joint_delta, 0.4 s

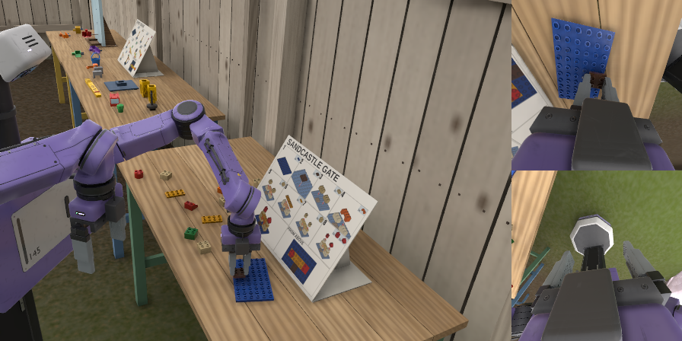R joints 152 40 68 116 -5 -110 103, 341 -110 1011, 0 0 -100, 0 -100 0, 94. L joints 115 42 59 98 -48 -89 9, 521 193 780, 0 0 -100, -91 -40 0, 24. Torso joints 572. Base. Camera 779 -699 1551, -22 86 -46, 96 28 6

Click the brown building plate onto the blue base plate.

L491498503496492504499476 B500500500
